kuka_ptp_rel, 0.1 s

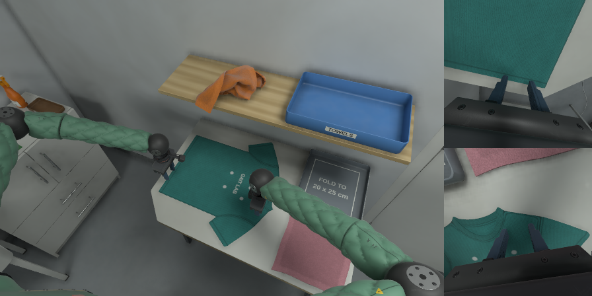R joints 100 64 -123 118 -98 67 -28, 640 -372 55, -1 0 -100, -99 14 1, 42. L joints 91 32 -111 107 85 -70 -23, 708 53 56, 0 0 -100, -99 15 1, 42. Torso joints 678. Base. Camera 170 -420 1072, 57 22 -79, 27 -96 -7

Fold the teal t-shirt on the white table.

R: PTP_REL {A1 -0.09, A2 0.00, A3 0.00, A4 0.06, A5 -0.29, A6 -0.18, A7 0.31}
R: GRIP(39.1)
L: PTP_REL {A1 0.00, A2 0.02, A3 -0.02, A4 -0.04, A5 0.03, A6 -0.04, A7 -0.38}
L: GRIP(39.1)
